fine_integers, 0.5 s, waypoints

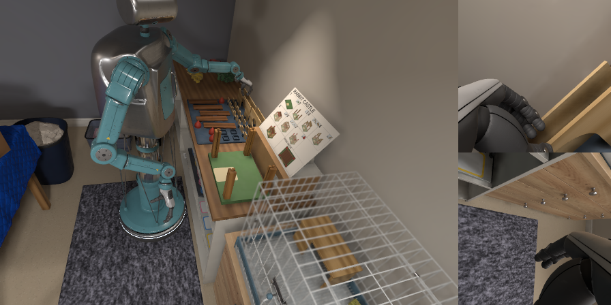R 156 -361 732, -53 -18 -83, 74 -57 -35, 96, tips 15 -12 123, 21 106 124, 4 106 125. L 556 565 957, 7 2 -100, -96 -29 -7, 18, tips 15 -31 124, 21 -63 125, 4 -63 125. Base. Camera 373 -1065 1774, 7 76 -65, 99 4 15
15552,-36080,73213,-25514,-13980,8793,9600,1507,-1203,12307,2120,10563,12425,408,10632,12533,55593,56501,95722,-24758,18432,-644,1754,1492,-3060,12404,2096,-6292,12491,414,-6336,12499,0,0,0

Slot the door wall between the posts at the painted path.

15558,-36082,73211,-25515,-13981,8795,9600,1500,-1198,12309,2123,10560,12426,403,10630,12534,55651,56494,92837,-24781,18266,-612,1974,1532,-2830,12420,2093,-6411,12569,416,-6353,12451,19,-43,-2
